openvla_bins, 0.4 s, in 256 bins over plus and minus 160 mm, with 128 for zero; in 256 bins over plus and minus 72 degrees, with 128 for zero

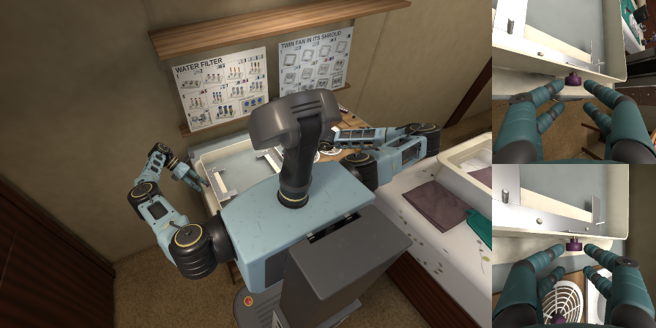R 205 -45 1105, -54 24 81, -35 -94 4, 26, tips 19 -21 131, 19 21 131, -19 21 131, -19 -21 131. L -197 93 1009, 74 63 24, 27 5 -96, 26, tips 19 21 131, 19 -21 131, -19 -21 131, -19 22 131. Base. Camera 828, -6 -69 -72

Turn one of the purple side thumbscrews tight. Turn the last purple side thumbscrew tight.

125 130 132 122 131 127 13 128 133 126 128 120 125 128 120 125 128 135 125 133 131 129 134 126 130 13 128 124 126 128 134 126 128 134 126 128 122 126 128 128 128
